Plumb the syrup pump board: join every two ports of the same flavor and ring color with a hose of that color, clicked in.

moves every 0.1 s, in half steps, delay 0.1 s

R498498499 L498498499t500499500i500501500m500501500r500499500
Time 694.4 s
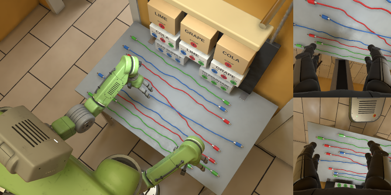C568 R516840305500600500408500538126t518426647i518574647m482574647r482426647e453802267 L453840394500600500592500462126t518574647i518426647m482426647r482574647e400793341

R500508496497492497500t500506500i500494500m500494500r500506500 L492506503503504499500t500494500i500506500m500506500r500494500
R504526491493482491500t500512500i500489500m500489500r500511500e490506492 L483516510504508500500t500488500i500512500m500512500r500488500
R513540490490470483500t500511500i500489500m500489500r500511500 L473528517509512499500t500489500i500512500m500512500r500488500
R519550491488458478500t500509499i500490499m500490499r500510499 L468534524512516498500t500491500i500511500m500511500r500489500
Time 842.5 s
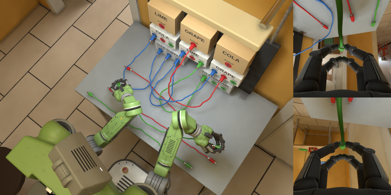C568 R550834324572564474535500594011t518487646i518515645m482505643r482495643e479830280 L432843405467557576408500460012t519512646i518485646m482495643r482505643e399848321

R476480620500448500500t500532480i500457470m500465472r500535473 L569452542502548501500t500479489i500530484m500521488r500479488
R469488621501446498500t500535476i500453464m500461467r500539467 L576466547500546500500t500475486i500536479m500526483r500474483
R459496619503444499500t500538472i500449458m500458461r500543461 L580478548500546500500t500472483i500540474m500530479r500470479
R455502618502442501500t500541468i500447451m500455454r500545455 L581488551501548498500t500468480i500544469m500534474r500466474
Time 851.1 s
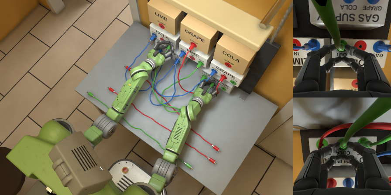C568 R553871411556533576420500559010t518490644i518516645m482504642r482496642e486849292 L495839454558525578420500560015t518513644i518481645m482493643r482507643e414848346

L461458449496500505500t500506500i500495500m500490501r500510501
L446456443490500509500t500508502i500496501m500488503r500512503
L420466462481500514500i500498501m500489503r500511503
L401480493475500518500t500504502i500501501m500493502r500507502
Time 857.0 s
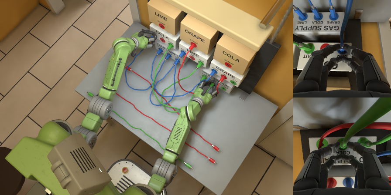C568 R553870410556533576420500559010t518490644i518516645m482504642r482496642e486849293 L472839468551561561423500564004t519509645i518489646m482495645r482505645e412830366

L504498506506494496500i500534481m500528482r500472482
L505498504t499480489i500535480m500529481r500471481
Lt499479489i500535479m500530480r500470480
Lt499478488i500536478m500531479r500469479
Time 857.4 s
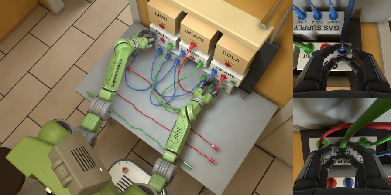C568 R553870410556533576420500559010t518490644i518516645m482504642r482496642e486849293 L472839468550560562422500563004t519509645i518489646m482496645r482505645e412831364

Lt499477487i500537477m500532478r500468478
Lt499476487i500538476m500533477r500467478
L502498501503496499500t499476486i500539474m500534476r500466476
L498498495503494499500t500475485i500540473m500535474r500465475
L497500492501494498500t500474485i500541472r500464474
L495500491501496498500t500474484i500542471m500536473r500464473
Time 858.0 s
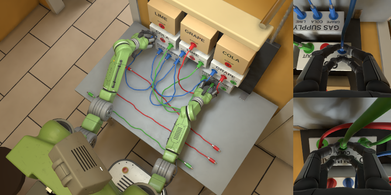C568 R553871410556533576420500559010t518490644i518516645m482504642r482496642e486849292 L472839468549559564421500561003t518509645i518490646m482496645r482505645e412832363

Lt500473483i500542469m500537471r500463472
Li500543468m500538470r500462471
Lt501472482i500544466m500539469r500461470
hold
Rt500538471i500445451m500456457r500544457 Li500545465m500539468r500461469
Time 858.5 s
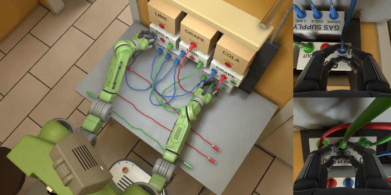C568 R553871410556533576420500559010t518490644i518516645m482504642r482496642e486849292 L472839467549558564420500560002t518508645i518490647m482496645r482505645e412833362

R499502497t500529481i500454467m500465472r500535472 L499498497t500480488i500534477m500529480r500471480
R500502500t500508496i500480491m500492495r500508495 L500498500t500498498i500510493m500504496r500496496
R500500500t500490502i500503501m500515504r500486504 Lt500512501i500490499m500485501r500515501
R499498497t500488502i500507501m500519504r500483504 L498496499t501514502i500487500m500483502r500517502
R491486485t500488503i500508502m500520505 L490486487t501514502i500485501
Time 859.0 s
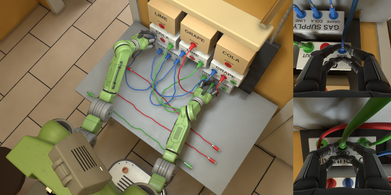C568 R553871410556534576420500559020t518482645i518518646m482513644r482488644e486849292 L472838468549559565420500560018t518518646i518484646m482486645r482515645e412833363

R480468470500502500500t501492502i500506501m500517503r500487503 L481474473500498500500t500505501i500493501
R462452452497510501500t501495501i500501500m500511501r500495501 L470464457500490500500
R449440440496524505500t500498500r500499500 L460462446497480501500t500498500i500501500r500501500
R448422442494538508500t500502500m500501500 L451474447497466503500
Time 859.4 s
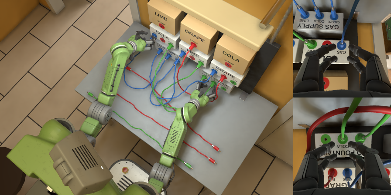C568 R546863401561537570424500566033t519474647i518523647m482531647r482477647e480850285 L466832460544559568416500554030t518523647i518477646m482478647r482522647e410834357

R454408450492550510500t500511497i500487496m500486496r500513496 L444490457494456504500t500499500i500501500
R461404453491556511500t500523491i500471487m500466487r500529487 L441506471495450502500
R468408448492558514500t500501500i500502501m500499500r500498501 L438518483495448502500
R478428428494558515500m500505503 L437528491495448502500
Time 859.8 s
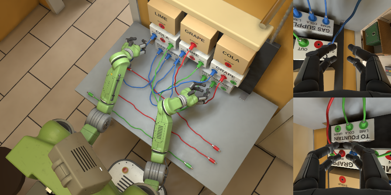C568 R538845390579546542453500588000t519489642i518505640m482510641r482495640e476842292 L453833454518562576403500523028t518522647i518478646m482478647r482522647e409836350

R486450408496558516500t500489504m500514506 L437532495493450501500
R499480393496558516500m500504502 L439538501493450501500
R509502391496558516500m500500501 L443542507495448502500
R520522394498558516500m500499500 L448546511496448500500
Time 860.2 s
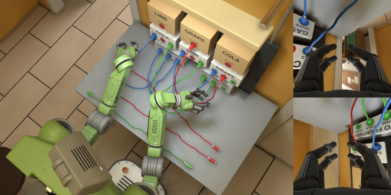C568 R537840369583555507492500600027t519479646i518521647m482523647r482479647e475837295 L439841454490566574401500486028t518522647i518478646m482478647r482522647e411836349

R529534399500556515500 L453548515494450500500
R534546402502556516500 L454550516494450498500
R539552406502558516500 L457550515494452498500
R540554415503556514500 L460548514496454498500
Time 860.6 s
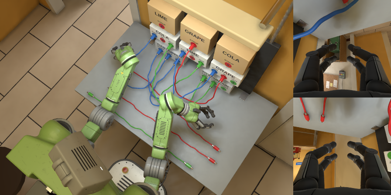C568 R544850348573565476531500595027t519478646i518521647m482522647r482478647e479836293 L428852458465569563412500452028t518522647i518478646m482478647r482522647e413835355

R539554423505550513500 L464544513496458498500
R535552432506542511500 L469540513497464497500
R529548441505536509500 L474536511497470497500
R522542453504526506500 L477534508499480497500
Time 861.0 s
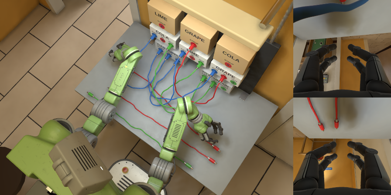C568 R551861333556571458560500580027t519478646i518521647m482522647r482478647e485835291 L421862460451572550429500430028t518522647i518478646m482478647r482522647e416831362

R517536464503516503500 L480532507500488500500
R513528475 L486526503500494500500
R506520485500502500500 L493518501
R501510492 L496510498
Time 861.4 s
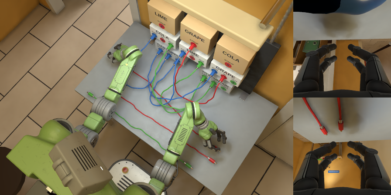C568 R554868328552572455565500576027t519478646i518522647m482522647r482478647e486837289 L418867462448572546433500425028t518522647i518478646m482478647r482522647e415832364

hold
hold
R501500498
hold
hold
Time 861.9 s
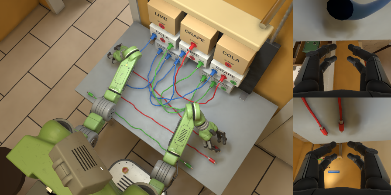C568 R554869327552572455565500576027t519478646i518521647m482522647r482478647e486838288 L418868462448572546433500426028t518522647i518478646m482478647r482522647e415832364

hold
hold
R497516497496500494500t500502500i500498500m500497500r500503500
R495536496490500487500t500504499i500493498m500493498r500507498
R496550494485500483500t500514495i500478492m500478492r500522492
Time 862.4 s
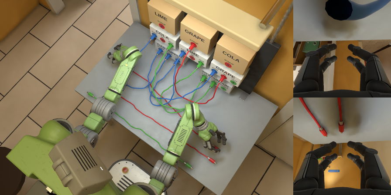C568 R554871327554570453566500576025t519479646i518521647m482521647r482480647e486838288 L418868462448572546433500426028t518522647i518478646m482478647r482522647e415832364

R495552496484500482500t500502500i500495499m500495499r500505499
R494550498487500484500t500497502i500506502m500505502r500494502
R496544498491500490500
R499532497496500494500i500507502r500493502
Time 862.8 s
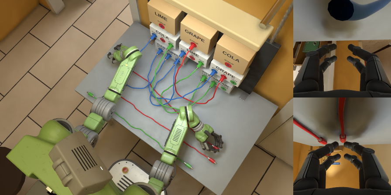C568 R553883327562557446566500575018t519482646i518516646m482516646r482484646e484844290 L418868462448572546433500426028t518522647i518478646m482478647r482522647e415832364

R499522497
R499512497
hold
L501500498
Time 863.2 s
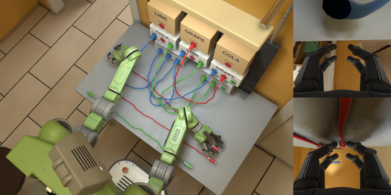C568 R553885327563556445566500575021t518482647i518519646m482518646r482481646e484845290 L418868461448572547433500426028t518522647i518478646m482478647r482522647e415832364

Rt500503500i500498500m500498500r500502500
Rt500505500i500496500m500495500r500505500
hold
Rt500505500i500495500m500495500r500505500
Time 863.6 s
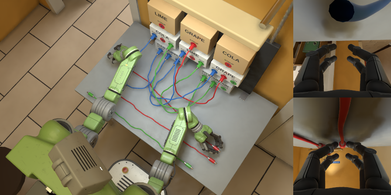C568 R553885327563556445566500575017t518485647i518518647m482515646r482485647e484845290 L418868462448572546433500426028t518522647i518478646m482478647r482522647e415832364

Rt500501500i500495500
Rt500509496i500487495m500489495r500512495
Rt500525486i500465480m500468480r500532480
Rt500535477i500452464m500457466r500543466
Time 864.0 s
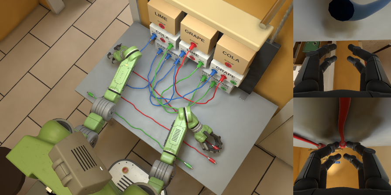C568 R553885327563556446566499575012t518488646i518516646m482505643r482495643e484845290 L418868462448572546433500426028t518522647i518478646m482478647r482522647e415832364

Rt500531480i500455469m500465474r500534474
Rt501530481i500456470m500466475r500534475
Rt501529482i500456471m500467476r500533476
Ri500456470
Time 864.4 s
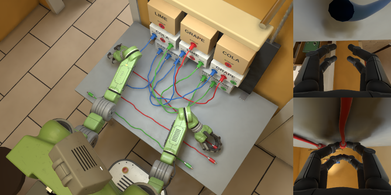C568 R553885327563556446566499575011t519489645i518516646m482504642r482495642e484845290 L418868462448572546433500426028t518522647i518478646m482478647r482522647e415832364

hold
R499500497
R502480501
R508458508499498502500
R526450532502494501500t500524487i500461477m500473482r500528482
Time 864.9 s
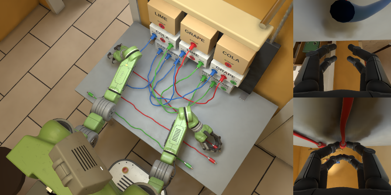C568 R554881328563556446565500576011t519489645i518516646m482504642r482495642e484844290 L418868462448572546433500426028t518522647i518478646m482478647r482522647e415832364

R536462558502492501500t500518491i500469484m500480489r500520489
R521482580500492500500t500513495i500477490m500488494r500513494
R491500589500492500500t500516493i500472487m500483491r500517491
R465508579500494500500t500520490i500469484m500479488r500521488
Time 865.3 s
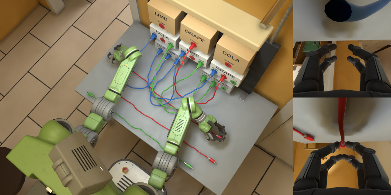C568 R558877343565556449561500579012t519488646i518516646m482505643r482495643e488837303 L418868462448572547433500426028t518522647i518478646m482478647r482522647e415832364

R450508562t500523488i500466481m500476485r500524485
R451506545t500521489i500469483m500478487r500522487
R458504532t500515494i501477490m500487494r500513494
R469504522t500512495i501481492m500491496r500510496
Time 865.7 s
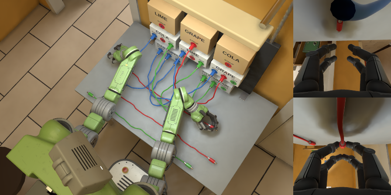C568 R548879354566556450560500580012t519488646i518516646m482505643r482495643e485833312 L418868462448572547433500426028t518522647i518478646m482478647r482522647e415832364

R479504513t500511495i501482492
R491502507i501482493m500491496r500509496
Ri501483493m500492496
R499498497t500511495i501483493
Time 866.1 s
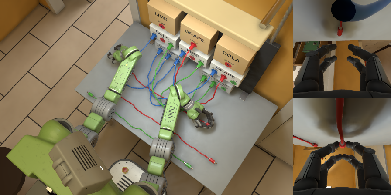C568 R546879357566556450560500580012t519487646i518516646m482505643r482494644e484832314 L418868462448572546433500426028t518522647i518478646m482478647r482522647e415832364

Ri501483493r500508496
Ri501483493
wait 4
R502498496
hold
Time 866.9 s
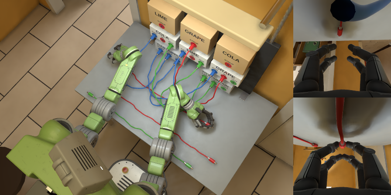C568 R545879357566556450560500580012t519487646i518516646m482506643r482494644e484832314 L418868462448572546433500426028t518522647i518478646m482478647r482522647e415832364

Ri501483493r500509496
Ri501483493
Ri501483493
Ri502483493 L501500498t500497500i500502500m500503500r500497500
Ri502483493 L500510504503502503500t500495499i500506498m500507498r500493498
Ri502483493 L499522513508506508500t500484494i500522491m500523490r500478491
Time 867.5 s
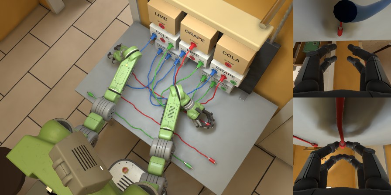C568 R546879357566556450560500580012t519487646i518516646m482506643r482494644e485832314 L418869462448571547433500426023t518519646i518480646m482481646r482520646e415833364

Ri502483493 L498532514512510512500t500497499i500504499m500505499r500496499
Ri502483493 L498540510514514512500t500504502i500495503m500494503r500505503
Ri502483493 L497542503514514512500m500488505r500511505
Ri502483493 L496538498514510512500
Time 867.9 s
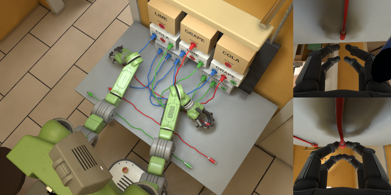C568 R546879357566556450560500580012t519487646i518516646m482506643r482494644e485832314 L417877465446562557427500432019t518518646i518483646m482484646r482517646e414839361

Ri502483493 L497536497511508509500
Ri502483493 L499532497507506505500
Ri502483493 L502524496
Ri502483493 L502516496502500501500
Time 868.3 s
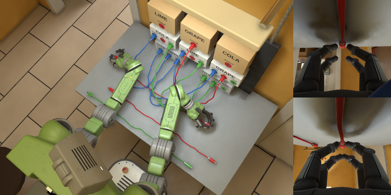C568 R546879357566556450560500580012t519487646i518516646m482506643r482494644e485832314 L417884465446556563424500435022t518519647i518481647m482481647r482519647e414843358

Ri502483493
Ri502483493 L499502497
Ri502483493
Ri502483493 Lt500497500i500503500m500503500r500497500
Rt499511495i502483493 Lt500495500i500505500m500505500r500495500
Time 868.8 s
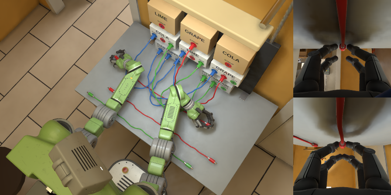C568 R546879356566556450560500580012t519487646i518516646m482506643r482494644e485832314 L417885465446556563424500435021t518518647i518482647m482482647r482518647e414843358

Ri502483493 Lt500494500r500495500
Ri502483493 Lt500495500i500505500m500505500r500495500
Ri502483493 Lt500491496i500513495m500512495r500488495
Ri502483493 Lt500475486i500536479m500533480r500467480
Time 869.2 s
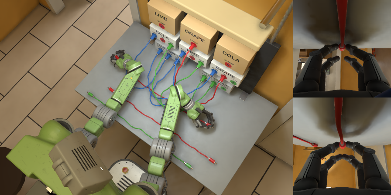C568 R546879356566556450560500580012t518487646i518516646m482506643r482494644e485832314 L417885465446556563424501435014t518514647i518484647m482489646r482511646e414843358

Ri502483493m500491496 Lt500466477i500548463m500542466r500458466
Ri502483493 Lt500471481i500543470m500532476r500468476
Ri502483493 Lt500471483i500543472m500531479r500468478
Ri502483493 Lt500471482i500544470m500532477r500467477
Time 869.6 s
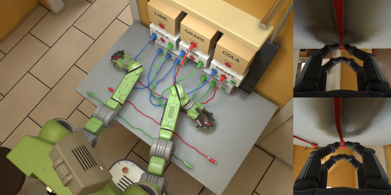C568 R546879357566556450560500580012t518487646i518516646m482506644r482494644e485832314 L417885465446556563424501435011t518511645i518485646m482495642r482505642e414843358

Ri502483493 Lt500469481i500547467m500534475r500465475
R500496496i502483493 L498498495i500546468r500466475
R495480491i502483493 L492478488
R487462484t501511495i502483493 L484456476t500470482i500545470m500533477r500467476
R474452468i502483493 L468440452t500475487i500539477m500527483r500473483
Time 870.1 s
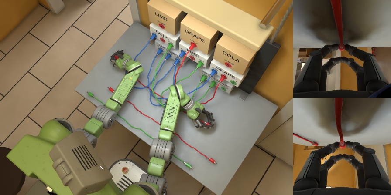C568 R545875355566556450560500580012t518487646i518516646m482506644r482494644e484832312 L416881463446556563424500435011t518511645i518485646m482495642r482504642e412844356

R462452452500498500500t500513495i502481492m500490495r500511495 L454438429t500481491i500531484m500520489r500480489
R446462436500490500500t500515493i502477489m500486492r500514492 L442446411t501480490i500533482m500522488r500479488
R433472427500480500500t500518491i502474487m500482490r500518490e455542401 L435456401500496500500t501477488i500536479m500525485r500476485
R428472422498470499500t500520490i502471485m500480488r500520488e453542385 L436458398499488502500t500475486i500538477m500527482r500473482e474510454
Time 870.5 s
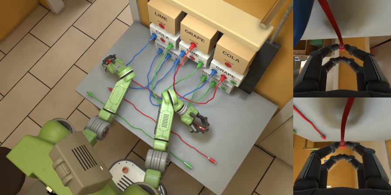C568 R534867344570557457553499585012t518488646i518516646m482505643r482495643e476837295 L405870446446556563424501435011t519512646i518485646m482495643r482505643e403848339

R430464430498464499500t500525487i501464479m500473483r500527483e460532384 L444450401499482502500t500469481i500545469m500534475r500466475
R439442455498462499500t500536475i501450460m500460465r500540465e469512407 L464430414502480501500t499461471i500554453m500543460r500457460e485502468
R451420482498460499500t500540470i501447452m500456458r500544458e486502460 L490408431500480500500t500460470i500554451m500544459r500456458e504480491
R470406509498460499500i501447453m500457459e489492469 L521392461499492502500i500554451e510482506
